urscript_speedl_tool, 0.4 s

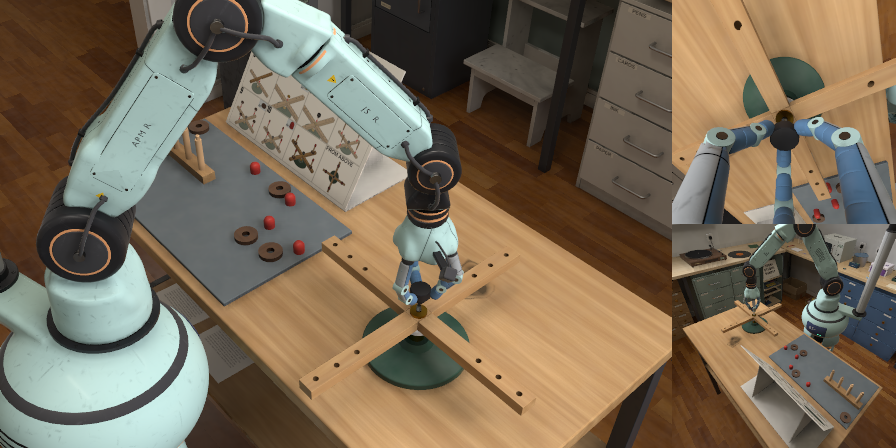R 128 899 884, 0 100 0, -97 0 25, 27, tips 0 -21 146, 19 11 146, -19 11 146. Base. Camera 1039, 0 65 76, 100 1 0

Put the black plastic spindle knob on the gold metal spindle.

speedl(in_tool([-0.002, 0.000, 0.031, 0.00, 0.00, 0.00]), a=5)
rq_move(233)
set_thumb([0.000, 0.000, 0.000])
set_index([0.000, 0.000, 0.000])
set_middle([0.000, 0.000, 0.000])
set_base([0.000, 0.000, 0.000])
